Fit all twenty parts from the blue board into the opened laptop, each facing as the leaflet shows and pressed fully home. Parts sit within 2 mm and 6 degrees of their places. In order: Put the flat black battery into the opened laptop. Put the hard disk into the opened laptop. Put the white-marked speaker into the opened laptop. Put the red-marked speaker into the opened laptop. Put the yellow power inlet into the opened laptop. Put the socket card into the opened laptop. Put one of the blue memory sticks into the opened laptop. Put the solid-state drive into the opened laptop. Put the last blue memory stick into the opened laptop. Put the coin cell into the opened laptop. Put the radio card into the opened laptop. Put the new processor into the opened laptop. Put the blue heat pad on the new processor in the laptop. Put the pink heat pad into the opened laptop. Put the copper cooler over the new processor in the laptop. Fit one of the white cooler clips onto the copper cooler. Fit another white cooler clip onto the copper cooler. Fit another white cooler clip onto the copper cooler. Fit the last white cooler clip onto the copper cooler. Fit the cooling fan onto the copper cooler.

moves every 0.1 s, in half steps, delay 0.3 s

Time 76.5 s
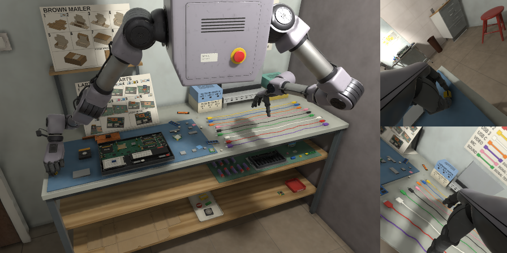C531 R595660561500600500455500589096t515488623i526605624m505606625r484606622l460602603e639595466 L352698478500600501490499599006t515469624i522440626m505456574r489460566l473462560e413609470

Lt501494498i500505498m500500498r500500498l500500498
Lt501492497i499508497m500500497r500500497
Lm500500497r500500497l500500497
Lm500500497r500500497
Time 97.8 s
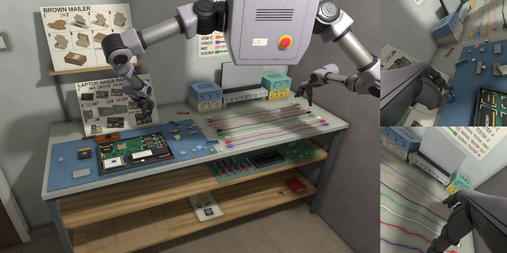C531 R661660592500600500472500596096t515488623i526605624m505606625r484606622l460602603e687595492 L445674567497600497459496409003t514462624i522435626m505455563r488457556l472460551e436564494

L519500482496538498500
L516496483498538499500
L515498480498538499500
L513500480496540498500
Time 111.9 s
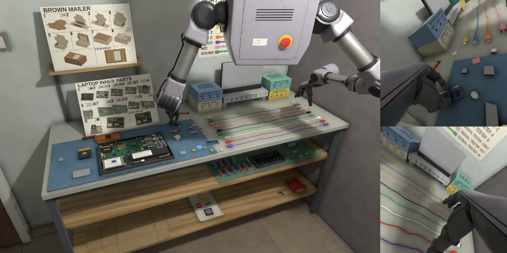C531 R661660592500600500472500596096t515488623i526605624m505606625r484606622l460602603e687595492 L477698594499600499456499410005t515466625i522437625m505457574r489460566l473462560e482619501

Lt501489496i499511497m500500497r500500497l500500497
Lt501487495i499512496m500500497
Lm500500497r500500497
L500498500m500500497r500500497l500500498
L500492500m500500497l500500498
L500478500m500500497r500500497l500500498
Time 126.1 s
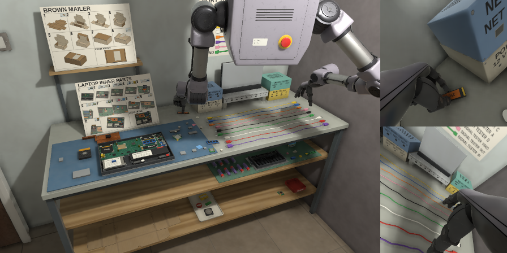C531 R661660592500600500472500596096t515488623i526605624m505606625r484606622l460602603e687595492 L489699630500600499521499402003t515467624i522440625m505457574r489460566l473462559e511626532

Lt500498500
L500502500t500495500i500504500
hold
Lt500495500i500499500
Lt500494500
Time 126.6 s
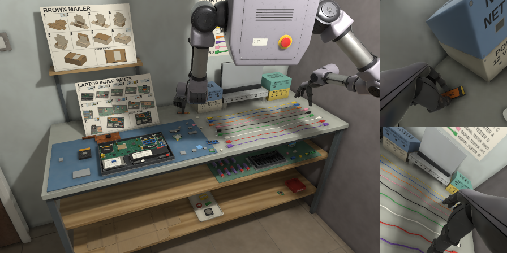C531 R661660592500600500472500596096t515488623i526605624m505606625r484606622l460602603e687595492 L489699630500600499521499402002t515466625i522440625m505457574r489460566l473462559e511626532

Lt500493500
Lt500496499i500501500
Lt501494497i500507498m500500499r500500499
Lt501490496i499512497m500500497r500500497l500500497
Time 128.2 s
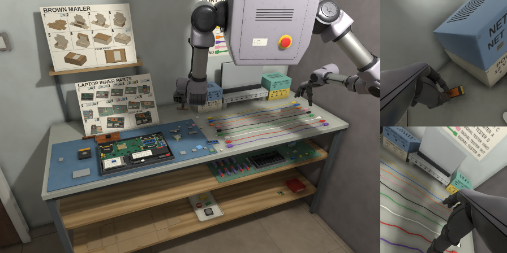C531 R661660592500600500472500596096t515488623i526605624m505606625r484606622l460602603e687595492 L489690630500600499521499402000t515460624i521442626m505457565r488459558l473461553e510626529

hold
L497500492500506500500
L494500484500512500500
L489502469500522500500
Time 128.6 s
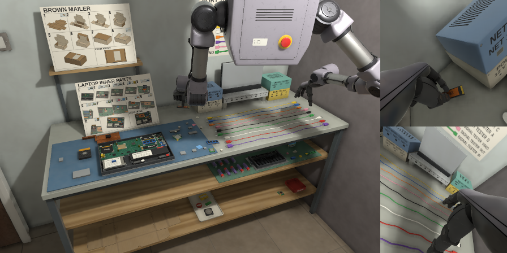C531 R661660592500600500472500596096t515488623i526605624m505606625r484606622l460602603e687595492 L489689630500600499521499402000t515460624i521442626m505456563r488458556l472460551e510626529

L485500459500530500500
L481500453498536499500
L481500453498538499500
L481500453500538500500
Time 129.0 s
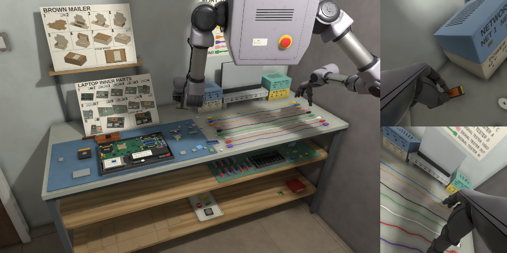C531 R661660592500600500472500596096t515488623i526605624m505606625r484606622l460602603e687595492 L487689624499600499506499400000t515460624i521442626m505456563r488458556l472460551e505626523

L482500451500538500500
L482500451499538497500
L481500453499538497500
L481500453498536499500
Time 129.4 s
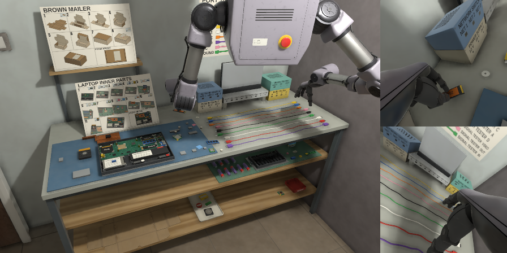C531 R661660592500600500472500596096t515488623i526605624m505606625r484606622l460602603e687595492 L483689614498600499478499402000t515460624i521442626m505456563r488458556l472460551e494624514

L482500451498538499500
L482500451499538497500
L480500450499536497500
L482500451499538497500
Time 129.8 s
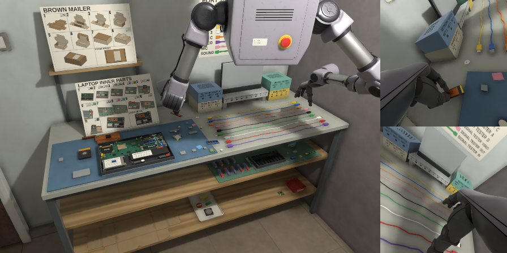C531 R661660592500600500472500596096t515488623i526605624m505606625r484606622l460602603e687595492 L479689603498600498452498412000t515460624i521442626m505456563r488458556l472460551e482620508

L481500453498538499500
L481500453498536499500
L482500451498536499500
L482500451498538499500
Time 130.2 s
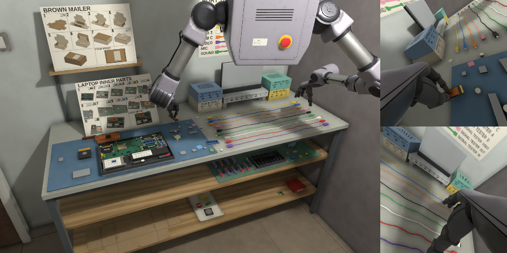C531 R661660592500600500472500596096t515488623i526605624m505606625r484606622l460602603e687595492 L475689593498600499429498429000t515460624i521442626m505456563r488458556l472460551e471614504

L482500451499538497500
L481500453499536497500
L481500453498536499500
L482500451498538499500
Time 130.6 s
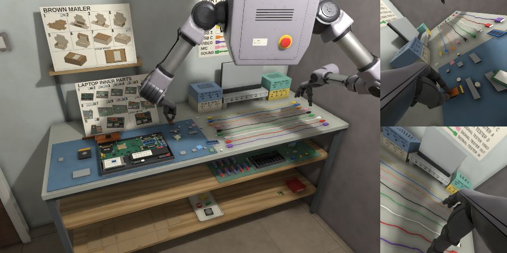C531 R661660592500600500472500596096t515488623i526605624m505606625r484606622l460602603e687595492 L471689582499600499413498451000t515460624i521442626m505456563r488458556l472460551e463608501

L482500451498538499500
L481500453498536499500
L481502453498536499500
L482502451498538499500
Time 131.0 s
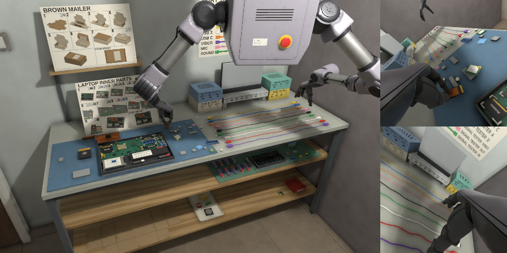C531 R661660592500600500472500596096t515488623i526605624m505606625r484606622l460602603e687595492 L467689572498600499403498478000t515460624i521442626m505456563r488458556l472460551e459604500

L482500451498538499500
L484500452498538499500
L482500451500538500500
L481500453500536500500
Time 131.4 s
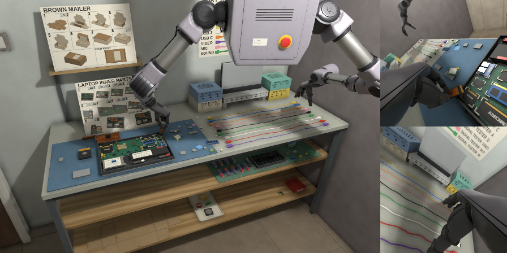C531 R661660592500600500472500596096t515488623i526605624m505606625r484606622l460602603e687595492 L463689562499600499400499505000t515460624i521442626m505456563r488458556l472460551e456601499

L481500453498536499500
L484500452498536499500
L484500452498536499500
L481500453497536501500
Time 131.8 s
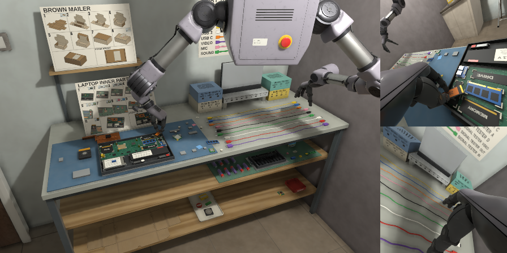C531 R661660592500600500472500596096t515488623i526605624m505606625r484606622l460602603e687595492 L459689551499600499406499533000t515460624i521442626m505456563r488458556l472460551e455599497

L481500453498538499500
L483500454500538500500
L482500451500538500500
L483500454498534499500
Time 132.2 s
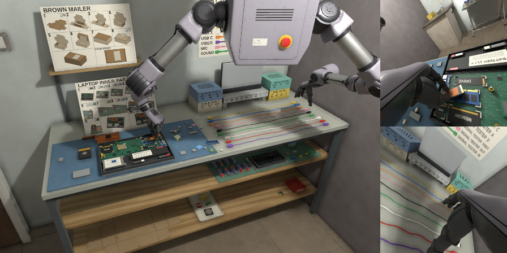C531 R661660592500600500472500596096t515488623i526605624m505606625r484606622l460602603e687595492 L456689541499600499418500557000t515460624i521442626m505456563r488458556l472460551e454597494

L485500459498532499500
L489502469500524500500
L493502480500514500500
L497502492497506501500
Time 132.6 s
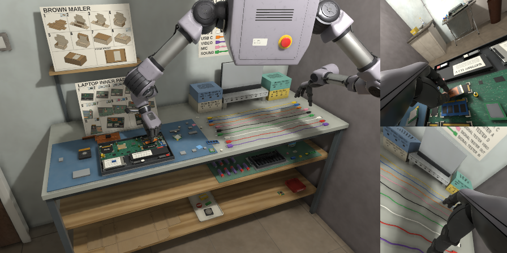C531 R661660592500600500472500596096t515488623i526605624m505606625r484606622l460602603e687595492 L452689531499600499436500577000t515460624i521442626m505456563r488458556l472460551e454595489

L498500499499502502500
hold
hold
hold
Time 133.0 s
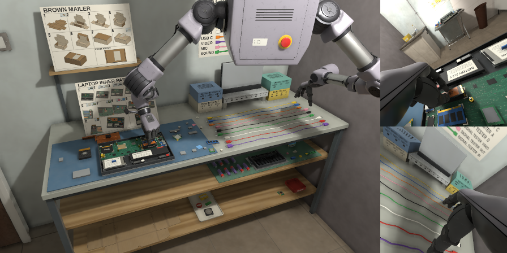C531 R661660592500600500472500596096t515488623i526605624m505606625r484606622l460602603e687595492 L451690528499600499441500581000t515460624i521442626m505456563r488458556l472460551e455595488

hold
hold
L500506500498506499500t501488496i499512496m500499499r500499500l500499500
L502512501497512501500t501490497i499510497
L504516502497512501500t501491497i499509497
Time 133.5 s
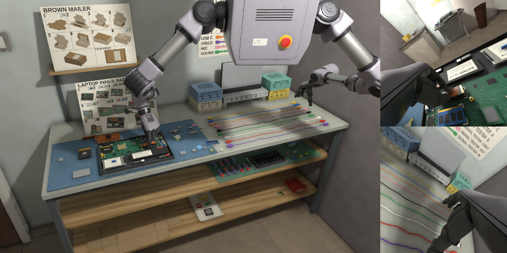C531 R661660592500600500472500596096t515488623i526605624m505606625r484606622l460602603e687595492 L451689528498600499441500581000t515460624i521442626m505456563r488458556l472460551e455595488

L503514499497508501500t501492498i499508497
L500512500t501493498m500501501
L500512500i499507498r500501501l500501501
L500510500t501493498m500501502
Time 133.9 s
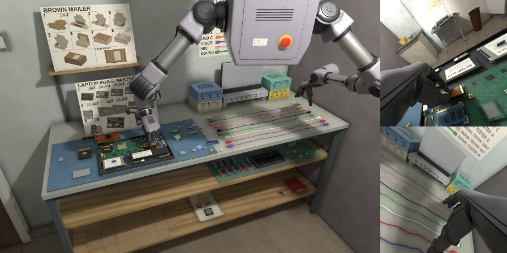C531 R661660592500600500472500596096t515488623i526605624m505606625r484606622l460602603e687595492 L451692528498600497448502585000t515460624i521442626m505455562r488457556l472460551e460601489

Lt501494498i499506498r500501502
L500506500l500500501
Lm500500501
L502502501
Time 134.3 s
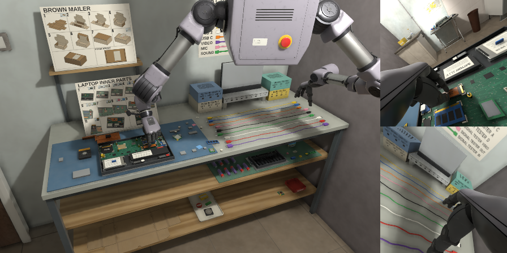C531 R661660592500600500472500596096t515488623i526605624m505606625r484606622l460602603e687595492 L451694528498600497448502585000t515459624i521442626m505456564r488458557l472460552e461602489

L503500499m500500501r500500501
L500498500
L500494500l500501501
L500492500
L500492500
L500496500
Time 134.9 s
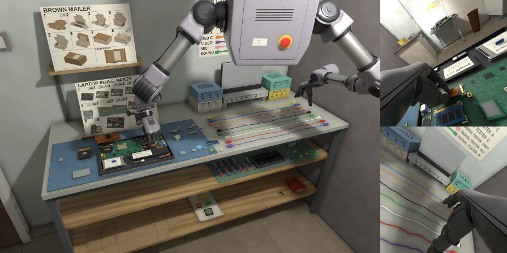C531 R661660592500600500472500596096t515488623i526605624m505606625r484606622l460602603e687595492 L451693528498600497448502585000t515460624i521442626m505456565r488458558l472460552e461602489

hold
Lt500500501i500500501m500501509r500502508l500501506
Li500502501
hold
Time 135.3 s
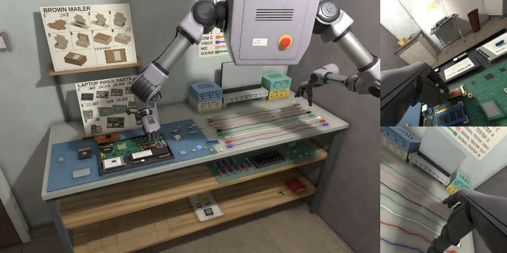C531 R661660592500600500472500596096t515488623i526605624m505606625r484606622l460602603e687595492 L451692528498600497448502585000t515456623i521446624m505456566r488458558l473461553e460601489

Li499505500
Lt501495498i500505498m500500499r500500499
Lt501493497i499507497m500500497r500500497l500500498
Lt501494498i500505497
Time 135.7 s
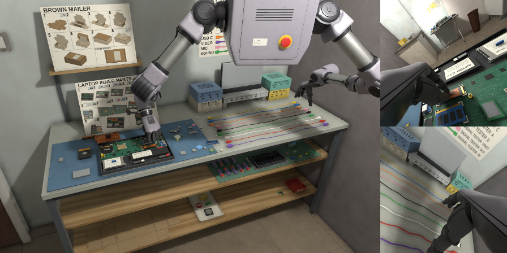C531 R661660592500600500472500596096t515488623i526605624m505606625r484606622l460602603e687595492 L451692528498600497448502585000t515458625i521447626m505457574r489460566l473462559e460601489

Lt501496499i500502499m500500497r500500498l500500498
Lt501498500i500499500m500499500
Lm500500501r500500501l500500501
Lm500500503r500500502l500500502
hold
